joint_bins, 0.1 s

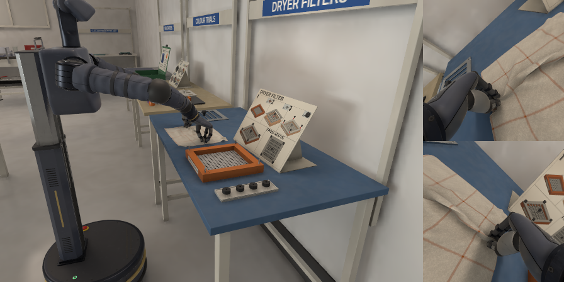R joints 81 25 -108 86 43 -53 77, 617 -71 875, 0 0 -100, 99 12 0, 0, tips 15 36 124, 21 50 125, 4 50 125, -13 47 122, -28 49 109. L joints 62 41 -83 98 32 -68 74, 587 177 876, 0 0 -100, -99 -11 0, 0, tips 16 -37 125, 23 -50 126, 4 -49 125, -12 -46 122, -27 -49 109. Torso joints 742. Base. Camera 265 -1396 1388, 27 90 -36, 96 -28 0

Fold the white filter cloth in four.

131 130 129 133 130 124 128 0 128 128 128 128 128 128 128 128 128 128 128 128 128 128 128 130 129 129 132 130 124 128 0 128 128 128 128 128 128 128 128 128 128 128 128 128 128 128 128 128 128 128
